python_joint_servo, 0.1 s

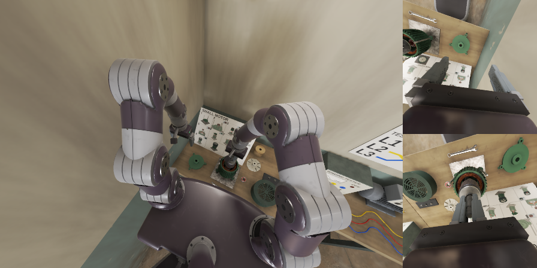R joints -30 26 25 107 0 21 38, 363 -12 255, 0 0 -100, 14 99 0, 14. L joints 16 2 27 123 0 27 -16, 321 262 332, 0 0 -100, 0 100 0, 94. Torso joints 900. Base. Camera 9 29 944, 52 22 -83, 38 -92 0
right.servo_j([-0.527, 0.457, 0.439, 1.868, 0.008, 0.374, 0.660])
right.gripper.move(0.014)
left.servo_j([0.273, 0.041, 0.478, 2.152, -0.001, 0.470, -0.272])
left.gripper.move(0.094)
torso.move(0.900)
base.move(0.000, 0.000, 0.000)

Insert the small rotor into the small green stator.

right.servo_j([-0.528, 0.448, 0.437, 1.874, 0.007, 0.378, 0.662])
right.gripper.move(0.000)
left.servo_j([0.274, 0.041, 0.479, 2.154, -0.001, 0.468, -0.273])
